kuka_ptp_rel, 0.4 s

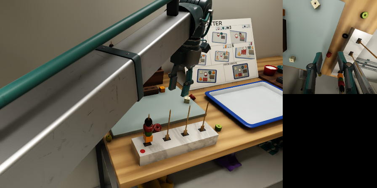R joints 55 101 198 192 2 -104 16, 526 -671 138, 0 7 -100, -94 -33 -2, 37. Torso joints 579. Base. Camera 70 -347 442, 79 -34 -52, -38 -92 3

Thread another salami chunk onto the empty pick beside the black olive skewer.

PTP_REL {A1 0.43, A2 -2.67, A3 45.0, A4 45.1, A5 0.98, A6 1.36, A7 8.72}
GRIP(41.5)
